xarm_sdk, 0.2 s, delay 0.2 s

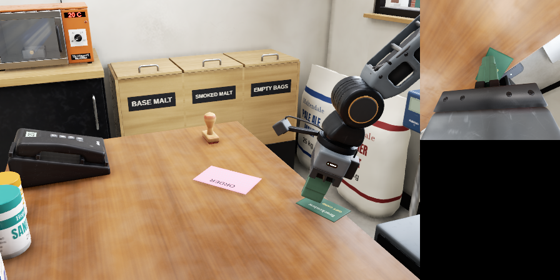R 210 322 30, 16 25 -95, 84 -55 0, 0. Camera -366 703 419, 88 -28 -39, -31 -95 -2
arm.set_servo_cartesian([209.9, 322.0, 30.3, -179.8, -17.5, 56.6])
arm.set_gripper_position(0)

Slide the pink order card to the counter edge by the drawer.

arm.set_servo_cartesian([262.4, 365.8, 56.3, -179.6, -20.4, 52.6])
arm.set_gripper_position(11)
